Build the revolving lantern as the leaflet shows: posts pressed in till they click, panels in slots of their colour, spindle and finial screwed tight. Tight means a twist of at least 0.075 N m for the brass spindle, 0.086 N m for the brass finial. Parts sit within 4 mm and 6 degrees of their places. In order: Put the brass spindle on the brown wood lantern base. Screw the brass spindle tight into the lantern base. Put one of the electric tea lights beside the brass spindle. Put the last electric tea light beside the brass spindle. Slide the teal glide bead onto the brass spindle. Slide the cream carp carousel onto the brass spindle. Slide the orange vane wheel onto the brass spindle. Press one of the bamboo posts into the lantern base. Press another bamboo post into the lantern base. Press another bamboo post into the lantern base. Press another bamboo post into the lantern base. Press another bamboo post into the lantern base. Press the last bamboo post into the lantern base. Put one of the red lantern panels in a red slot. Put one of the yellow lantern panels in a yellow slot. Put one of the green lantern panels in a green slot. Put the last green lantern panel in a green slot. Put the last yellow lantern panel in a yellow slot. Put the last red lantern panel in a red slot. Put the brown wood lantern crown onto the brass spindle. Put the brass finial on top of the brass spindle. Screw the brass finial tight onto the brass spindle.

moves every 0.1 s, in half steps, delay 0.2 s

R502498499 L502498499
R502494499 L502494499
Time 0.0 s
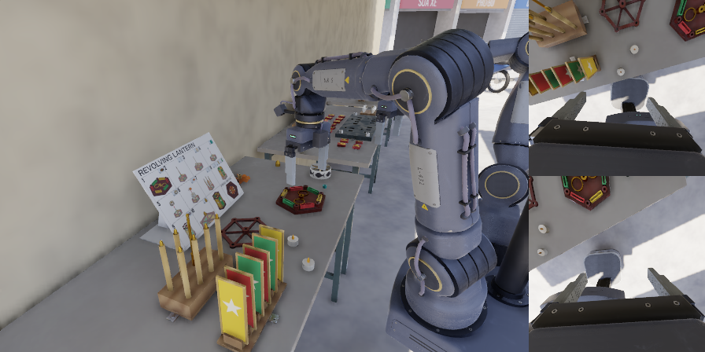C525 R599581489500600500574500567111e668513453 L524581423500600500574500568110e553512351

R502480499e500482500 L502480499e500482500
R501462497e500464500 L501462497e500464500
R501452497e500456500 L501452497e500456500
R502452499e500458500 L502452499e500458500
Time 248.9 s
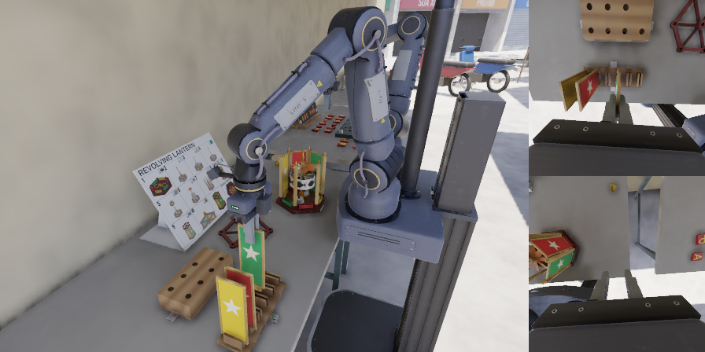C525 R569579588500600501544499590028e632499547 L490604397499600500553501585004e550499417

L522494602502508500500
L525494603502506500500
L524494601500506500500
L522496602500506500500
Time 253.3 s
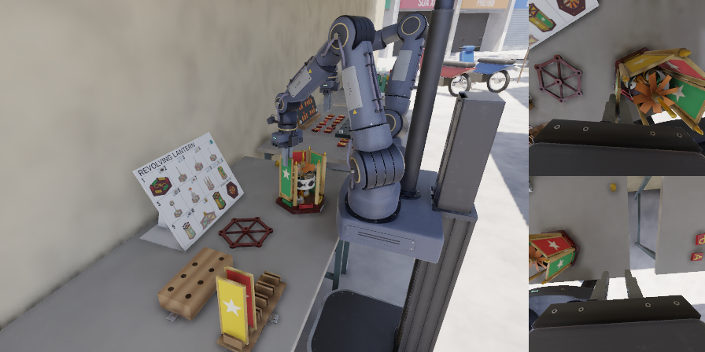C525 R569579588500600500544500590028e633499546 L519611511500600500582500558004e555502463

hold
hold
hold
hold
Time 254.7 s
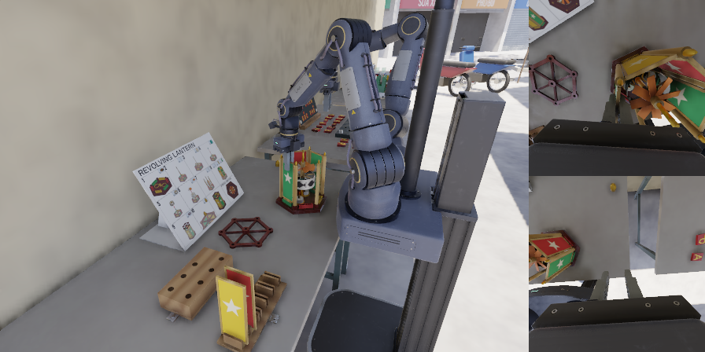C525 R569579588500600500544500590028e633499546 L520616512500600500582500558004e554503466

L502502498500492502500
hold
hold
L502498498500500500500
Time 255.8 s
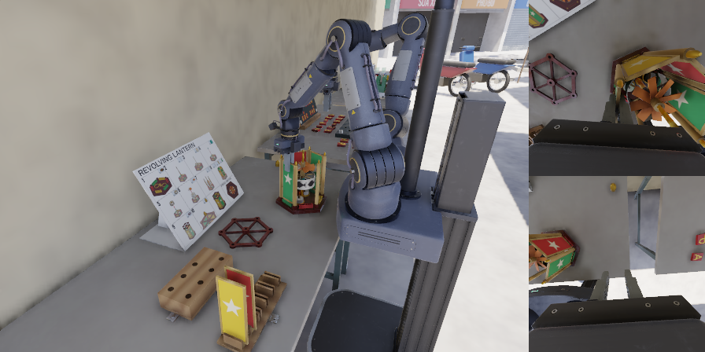C525 R569579588500600500544500590028e633499546 L521617512500600500580500560008e554504467

hold
hold
hold
hold
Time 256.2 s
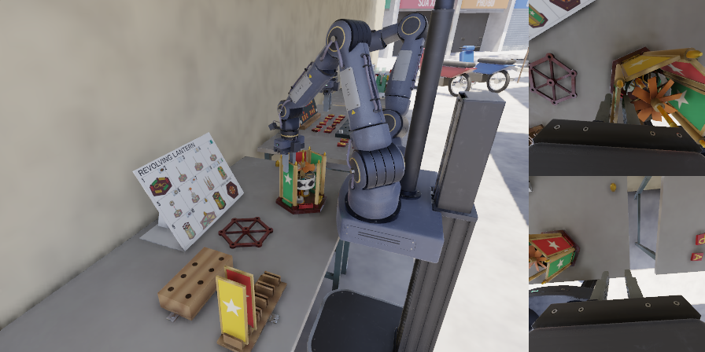C525 R569579588500600500544500590028e633499546 L521617512500600500580500560019e554504467

L499476496502498500500
L499450496
L501426494
L499410488500498500500
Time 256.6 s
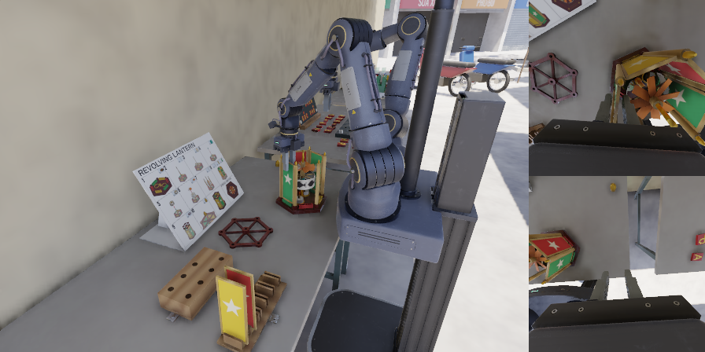C525 R569579588500600500544500590028e633499546 L520612512500600500580500560019e555502464

L492416465500496500500
L484430438500494500500
L479460413500492500500
L476486399498490500500
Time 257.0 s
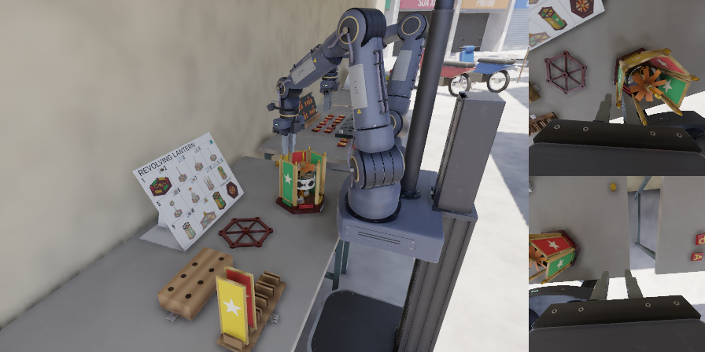C525 R569579588500600500544500590028e633499546 L518595504500600501578500563019e558497448

L474496393498490500500
L474500391500490500500
L474502393500490500500
L474504391498490500500
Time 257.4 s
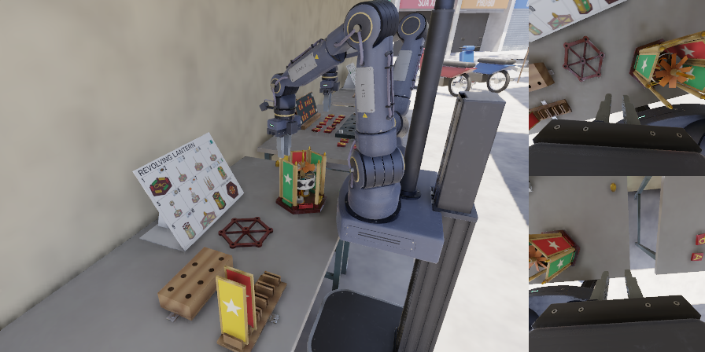C525 R569579588500600500544500590028e632499546 L513593483500600501573500568019e557496430

L474508391498488500500
L476510391500488500500
L477510395500490500500
L477514395498490500500
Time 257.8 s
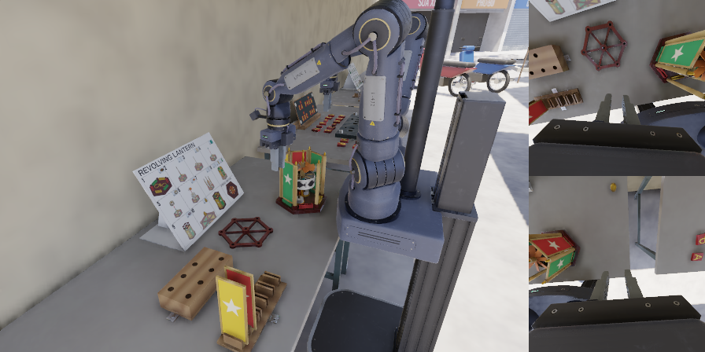C525 R569579588500600500544500590028e632499546 L507595459500600501567499574019e558498413

L476516393498490500500
L477518396498490500500
L477518395498488500500e510510471
L475516397498490500500e506506482
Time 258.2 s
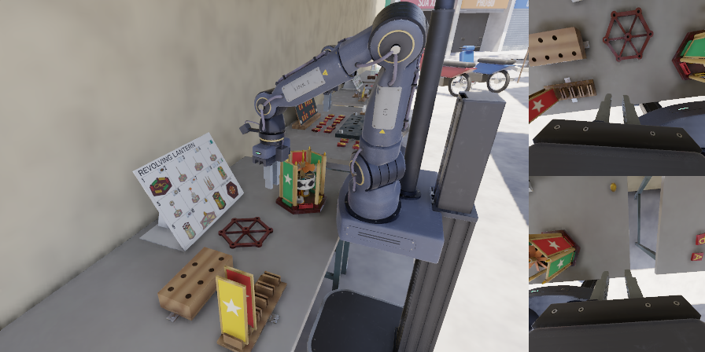C525 R569579588500600500544500590028e632499546 L501598436500600501561499579019e560501402

L473514397500492500500
L473516397500490500500
L473514397498490500500
L471512394496490501500e431478622
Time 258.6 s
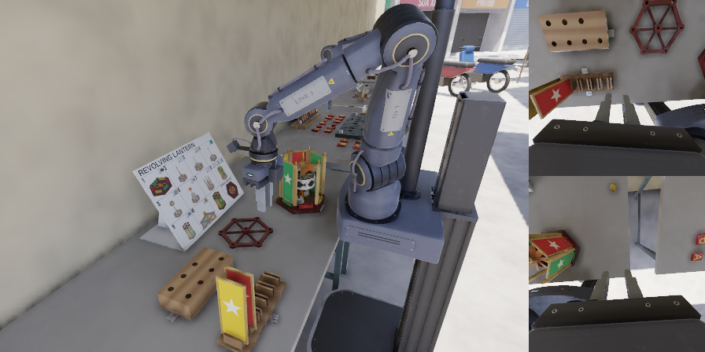C525 R569579588500600501544499590028e633499546 L496602414501600502555498583019e560501403

L467510399498492502500e415498597
L470512402498494502500e416516547
L472512400498494500500
L472512400500492500500
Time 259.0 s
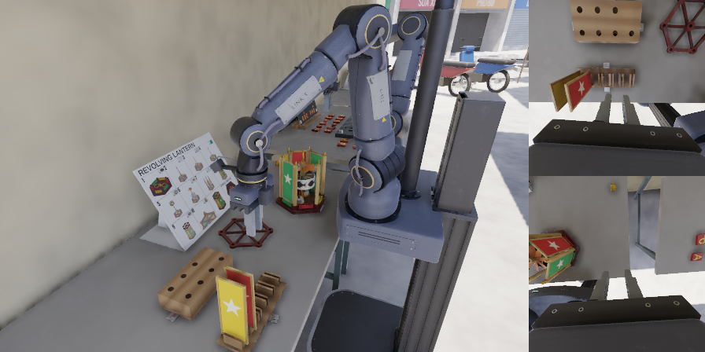C525 R569579588500600500544500590028e633499546 L489605392500600501550499587019e544500423

L472512402500492500500
L475510407500492500500
L479508425
L486506446498496502500
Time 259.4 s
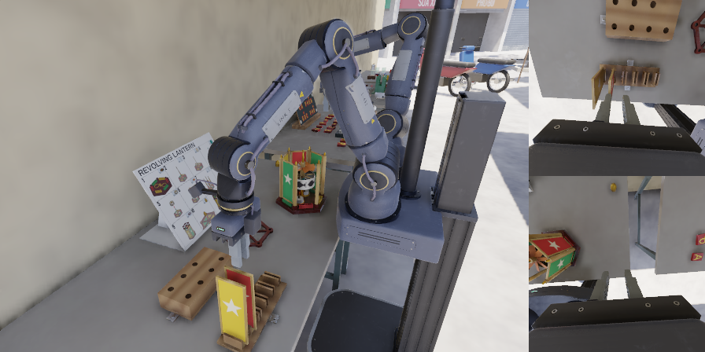C525 R569579588500600500544500590028e633499546 L482607372501600501545499590019e527508420

L494502471
hold
L502498500500500500500
hold
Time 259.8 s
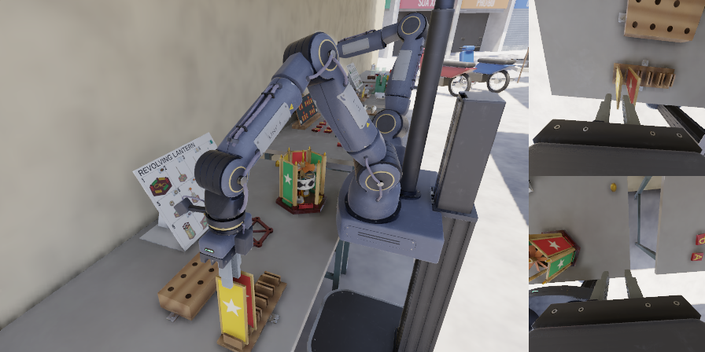C525 R569579588500600501544499590028e632499546 L480609364500600501543499590019e523512417

hold
L504498499
hold
L504498501
L505498503
hold
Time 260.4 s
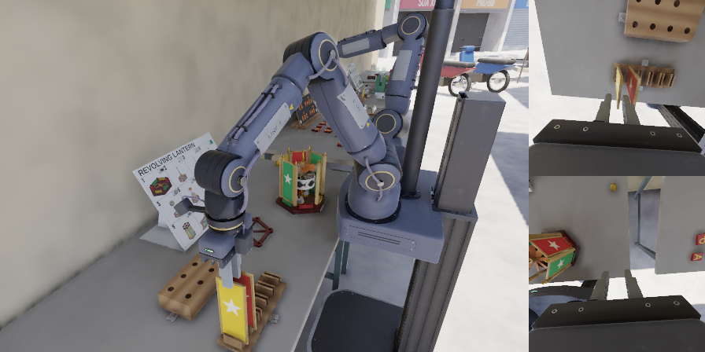C525 R569579588500600501544499590028e632499546 L480608364500600501543499590019e523512417

hold
L497520503e485510505
L493540504498502500500e473520506
L495548503
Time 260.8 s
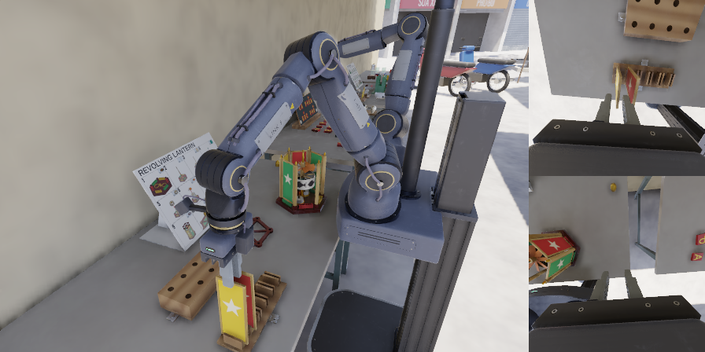C525 R569579588500600501544499590028e632499546 L480610364500600501543499590019e522512417

L498544502
L502526500
hold
hold
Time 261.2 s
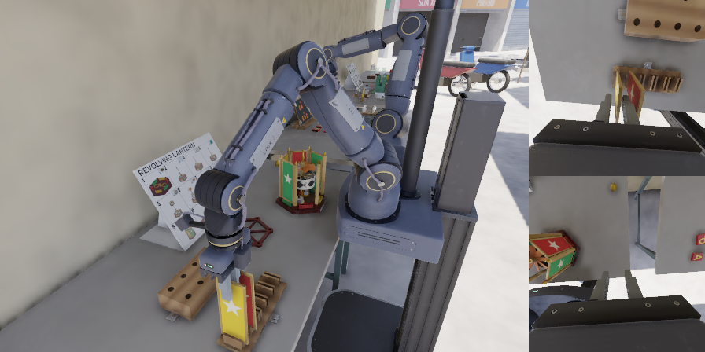C525 R569579588500600501544499590028e633499546 L478619365500600500544500590019e517516417

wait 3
L502498500
L500498500
hold
hold
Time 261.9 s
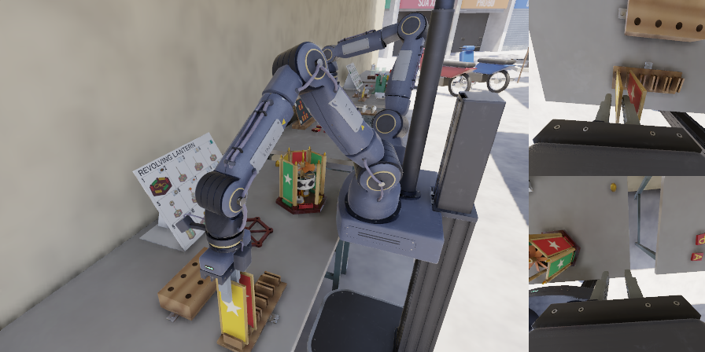C525 R569579588500600501544499590028e632499546 L478619365500600500544500590019e517516417

hold
L502498500500500500481
hold
hold
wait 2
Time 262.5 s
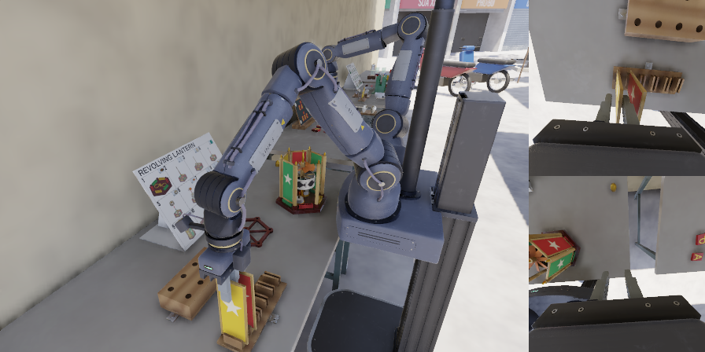C525 R569579588500600501544499590028e632499546 L478619365500600500544500590011e517516417

hold
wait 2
L504476501
L504450501
L502426500
